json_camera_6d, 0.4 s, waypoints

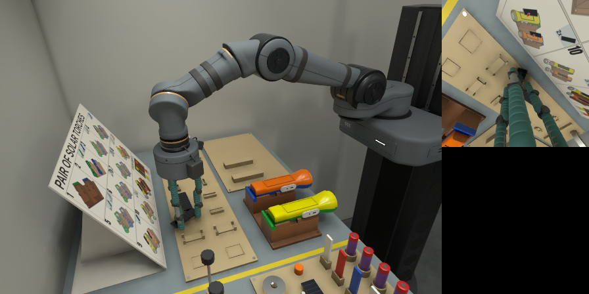R -89 173 731, 6 88 46, -96 18 -22, 48. Base. Camera 1324, -6 -88 -48
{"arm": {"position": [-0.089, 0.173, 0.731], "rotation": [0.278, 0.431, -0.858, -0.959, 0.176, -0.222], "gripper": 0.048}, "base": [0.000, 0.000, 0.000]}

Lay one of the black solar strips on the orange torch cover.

{"arm": {"position": [-0.089, 0.173, 0.731], "rotation": [0.277, 0.431, -0.858, -0.959, 0.176, -0.222], "gripper": 0.032}, "base": [0.000, 0.000, 0.000]}
